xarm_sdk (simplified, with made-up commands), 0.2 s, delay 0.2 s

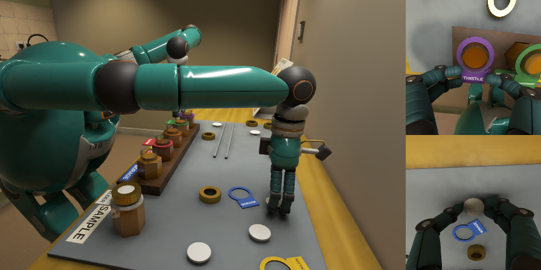R 694 -169 25, 0 0 -100, 12 -99 0, 39, tips 0 -27 146, 12 30 147, -12 27 146. L 335 177 76, 0 3 -100, 16 -99 -3, 35, tips 0 27 130, 12 -25 131, -12 -25 131. Base. Camera 664 -628 330, -26 90 -36, 96 29 2
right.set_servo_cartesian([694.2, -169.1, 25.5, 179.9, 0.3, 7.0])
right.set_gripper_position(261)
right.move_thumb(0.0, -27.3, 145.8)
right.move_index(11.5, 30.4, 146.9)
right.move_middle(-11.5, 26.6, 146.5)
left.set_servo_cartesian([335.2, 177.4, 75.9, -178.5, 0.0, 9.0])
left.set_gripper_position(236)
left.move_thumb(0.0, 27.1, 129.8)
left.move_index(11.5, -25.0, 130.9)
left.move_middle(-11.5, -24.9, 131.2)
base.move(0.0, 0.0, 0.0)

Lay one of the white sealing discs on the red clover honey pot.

right.set_servo_cartesian([693.3, -168.1, 25.0, 180.2, 0.5, 7.1])
right.set_gripper_position(219)
right.move_thumb(0.0, -24.4, 145.5)
right.move_index(11.5, 24.8, 146.9)
right.move_middle(-11.5, 25.5, 147.4)
left.set_servo_cartesian([340.3, 178.4, 94.5, -178.5, 0.0, 8.9])
left.set_gripper_position(302)
left.move_thumb(0.0, 31.4, 129.8)
left.move_index(11.5, -29.8, 130.9)
left.move_middle(-11.5, -29.7, 131.1)
